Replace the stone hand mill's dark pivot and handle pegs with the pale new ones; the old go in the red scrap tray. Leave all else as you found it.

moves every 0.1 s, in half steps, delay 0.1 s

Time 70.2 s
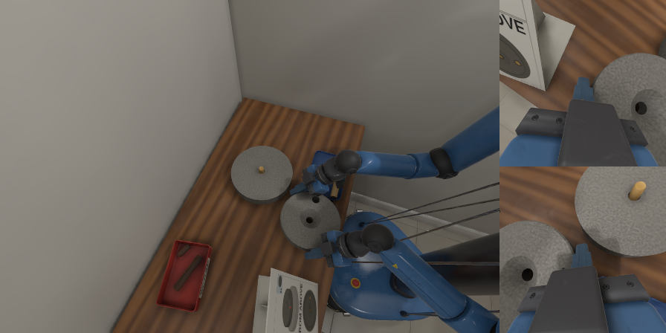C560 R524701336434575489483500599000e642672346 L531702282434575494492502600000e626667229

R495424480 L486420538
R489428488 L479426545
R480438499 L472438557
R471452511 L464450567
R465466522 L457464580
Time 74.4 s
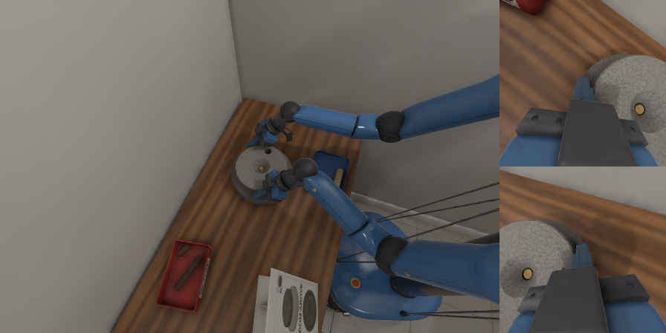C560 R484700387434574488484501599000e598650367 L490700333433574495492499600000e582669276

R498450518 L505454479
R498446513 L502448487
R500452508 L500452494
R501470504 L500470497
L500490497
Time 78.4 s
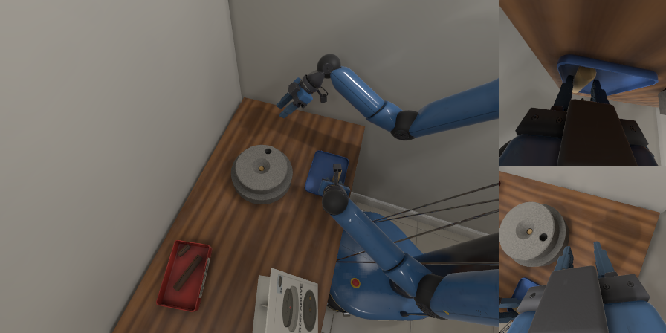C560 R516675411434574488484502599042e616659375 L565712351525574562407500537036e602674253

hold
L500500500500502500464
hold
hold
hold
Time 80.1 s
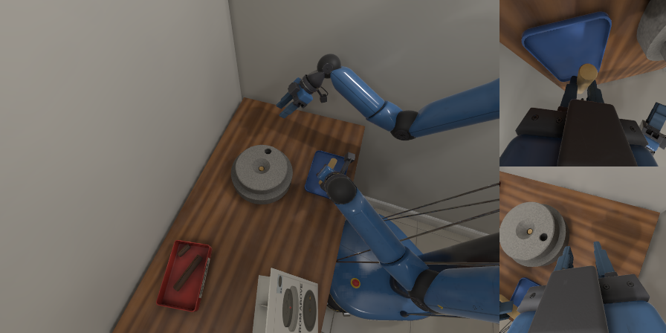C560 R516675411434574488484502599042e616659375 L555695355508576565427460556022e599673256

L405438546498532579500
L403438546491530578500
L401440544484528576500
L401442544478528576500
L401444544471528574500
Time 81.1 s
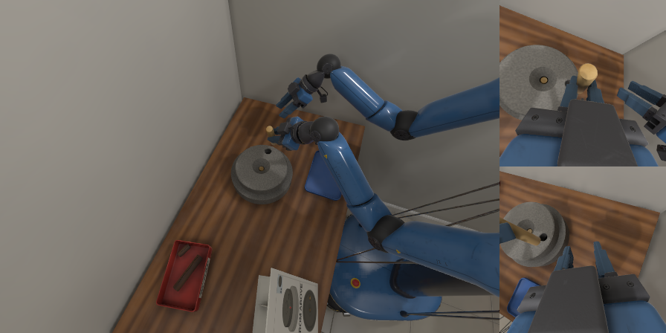C560 R516675411434574488485502599042e616659375 L505668378441567545542479588022e579663289

L489528500473510518500
L499532499488504508500
L501520499
L501506499
hold
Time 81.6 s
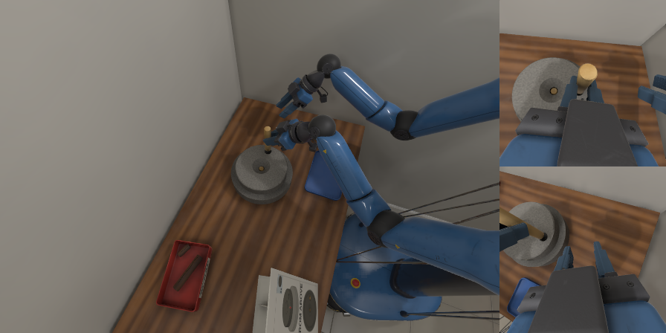C560 R516675411434574488484502599042e616659375 L503673378435567537550500587022e579662292

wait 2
L501504499
L501506499
L501508499
L503508500
L503508500
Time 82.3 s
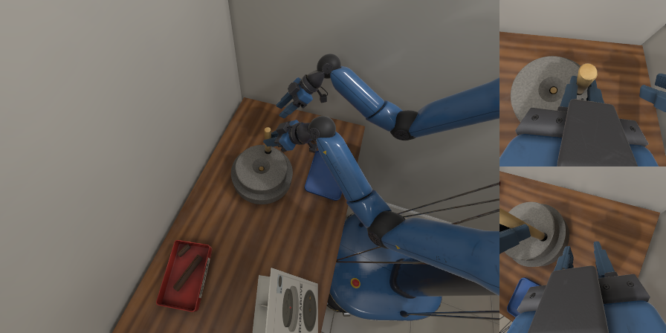C560 R516675411434574488484502599042e616659375 L503675378436567537550500587022e579662291

L501508499
L501508499
L500508500
L500508500
L500510500
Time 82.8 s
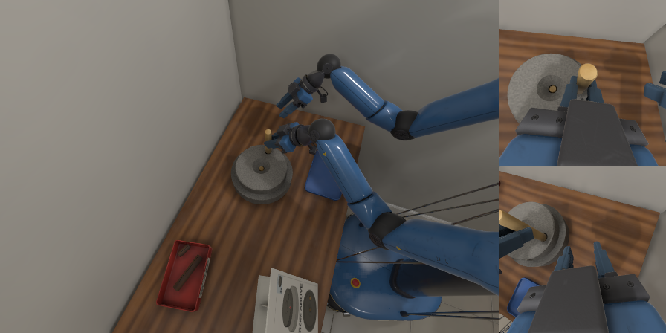C560 R516675411434574488484502599042e616659375 L503678378436567537550500587022e580663291

L501512499
L501510499
L501510499
L501510499
L503508500
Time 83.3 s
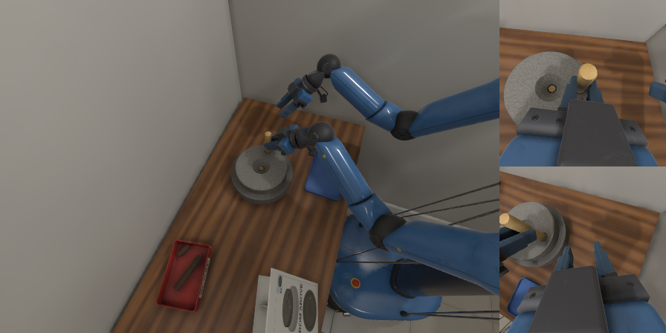C560 R516675411434574488484502599042e616659375 L503681378435567537550500587022e580663290

L503508500
L503510500
L501510499
hold
hold
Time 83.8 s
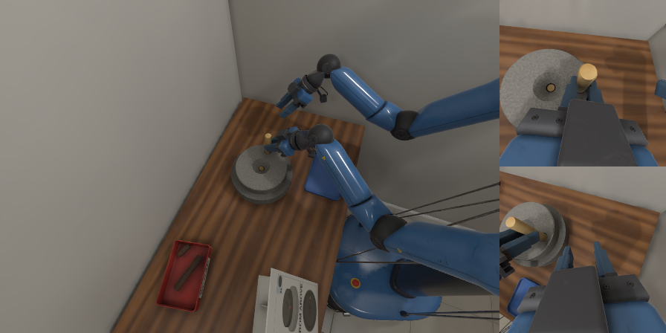C560 R516675411434574488484502599042e616659375 L503683378435567537550500587022e581664289

hold
L503500500499500499519
hold
hold
hold
L500498500
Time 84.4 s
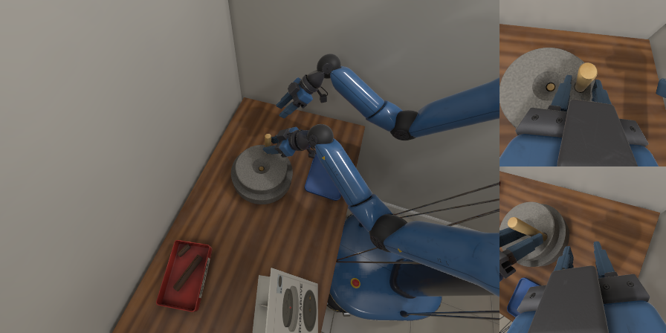C560 R516675411434574488484502599042e616659375 L503684378436567536550500587041e580663289

hold
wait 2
L509496495
L519492488
L526490484
L530488482
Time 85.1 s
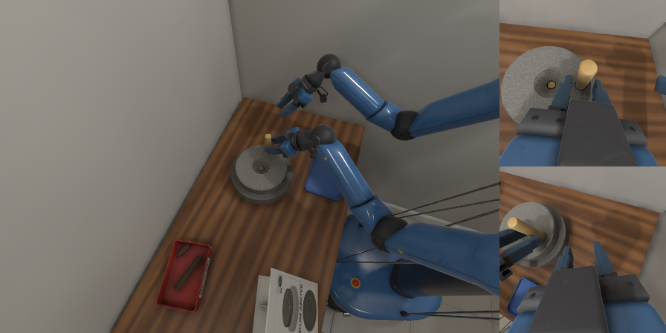C560 R516675411434574488484502599042e616659375 L505683377436568536550500587041e582664288

L533490482
L532488484
L529490481500502497500
R500500497 L526490481502502496500
R502500476496496498500 L518488475500502494500
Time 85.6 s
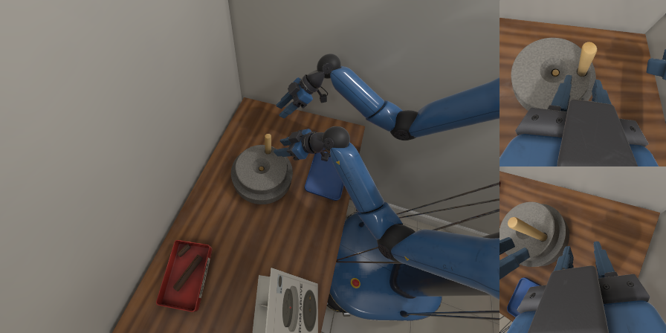C560 R516675411434574488484502599042e616659375 L514680372437568537550500586041e586667283

R505500451487490495500 L508482465500502494500
R512500422479484492500 L494480453502498493500
R515500397475478491500 L483476444502496493500
R514500382475472488500 L477472439502496493500
R516498374473470487500 L473470437504494493500
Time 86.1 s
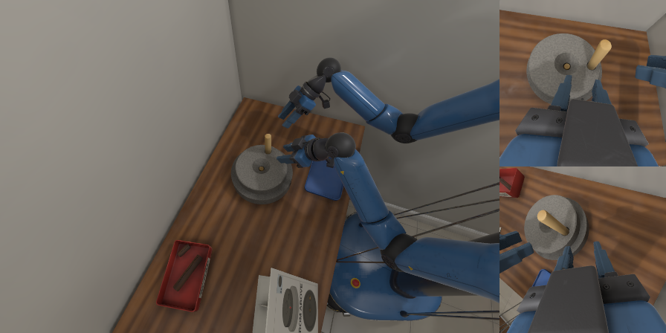C560 R518675395440574471474517595042e616660372 L515675361441571538550496587041e587669278

R515498373476468487500 L469468438506492494500
R512500373478464488500 L469468438507494493500
R506498373480462491500 L469466441507496493500
R502498374486462494500 L469464441507496493500
R497498375487462495500 L470464443507496493500
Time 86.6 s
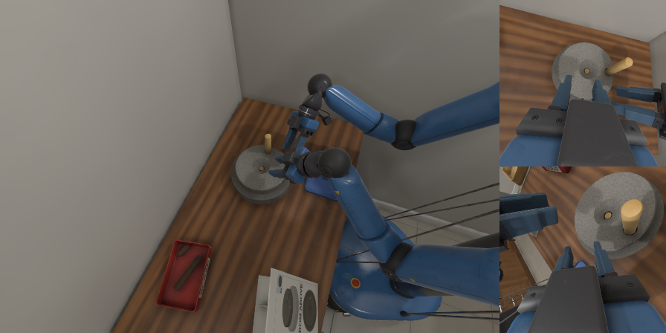C560 R521675360463571440449539577042e612660366 L506666344443572539545487588041e584670273

R495498375487462498500 L467462443509496495500
R495498378489464500500 L467462443507498496500
R493498380490466498500 L469462444504500499500
R492498381492466500500 L469460444503500500500
R490498382491468503500 L469462441
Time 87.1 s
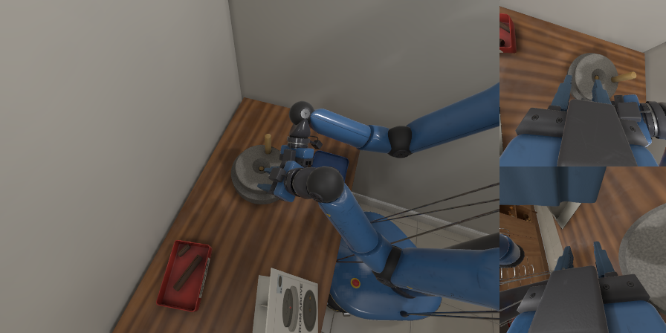C560 R520675326489564424428548550042e603656356 L498655328446572543543479588041e577669270

R490498382493472504500 L469462441499502501500
R493498382493474504500 L469464441496504504500
R493500382493476504500 L469466438494504506500
R493504385494478503500 L468468437493504507500
R497512390496482504500 L468468440491504511500
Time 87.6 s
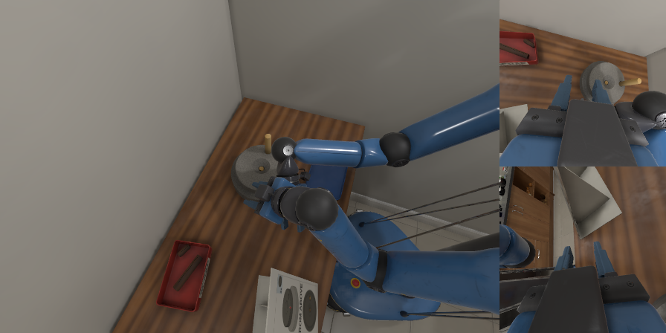C560 R518675293510558419416548525042e592647344 L489645311445572543545482587041e568666267

R501518397497484503500 L470472443490502512500
R506524417499490501500 L474478450488502514500
R510530438499494501500 L480484458488502514500
R513534452500498500500 L484488468491500511500
R511532456 L489490477494500508500
